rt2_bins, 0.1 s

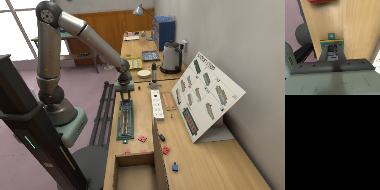R 180 -352 33, -1 4 -100, 21 -98 -4, 29. Base. Camera -508 -584 575, 80 15 -58, 14 -99 -6

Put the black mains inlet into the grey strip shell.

0 128 128 127 126 128 128 211 128 128 128
